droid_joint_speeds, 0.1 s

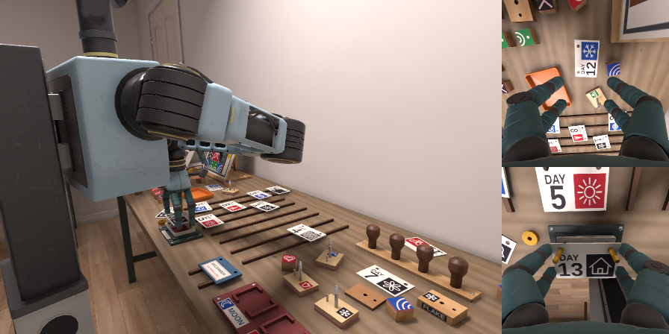R joints 72 3 -96 120 -109 93 39, 220 61 52, 0 0 -100, -21 -98 0, 85, tips 19 -50 131, 19 51 131, -19 51 131, -19 -50 131. L joints 93 55 -95 82 -88 87 10, 537 331 125, 0 0 -100, 95 -30 0, 56, tips 19 36 131, 19 -36 131, -19 -36 131, -19 36 131. Torso joints 718. Base. Camera -154 -646 357, 66 72 -22, 73 -68 -4

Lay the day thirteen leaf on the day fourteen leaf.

[-0.04, -0.01, -0.07, -0.03, -0.07, -0.05, 0.00, 0.37, 0.000, -0.030, -0.010, 0.000, 0.060, -0.010, 0.000, 0.050, -0.010, 0.000, -0.050, -0.010, 0.00, 0.00, 0.00, 0.00, 0.00, 0.00, 0.00, 0.49, 0.000, 0.000, 0.000, 0.000, 0.000, 0.000, 0.000, 0.000, 0.000, 0.000, 0.000, 0.000, 0.000, 0.000, 0.000, 0.00]
